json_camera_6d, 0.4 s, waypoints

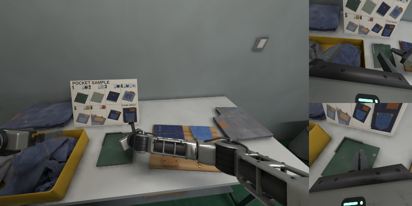R -156 178 615, -52 12 84, 77 -36 53, 4. L -416 110 432, 6 6 100, 100 5 -7, 110. Base. Camera 1361, 0 -83 -57
{"right": {"position": [-0.156, 0.178, 0.615], "rotation": [-0.369, -0.925, -0.093, 0.770, -0.360, 0.527], "gripper": 0.004}, "left": {"position": [-0.416, 0.110, 0.432], "rotation": [0.051, -0.997, 0.058, 0.997, 0.047, -0.068], "gripper": 0.110}, "base": [0.000, 0.000, 0.000]}

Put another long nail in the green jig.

{"right": {"position": [-0.182, 0.181, 0.656], "rotation": [-0.370, -0.925, -0.093, 0.770, -0.361, 0.527], "gripper": 0.006}, "left": {"position": [-0.416, 0.110, 0.433], "rotation": [0.051, -0.997, 0.058, 0.997, 0.047, -0.068], "gripper": 0.110}, "base": [0.000, 0.000, 0.000]}
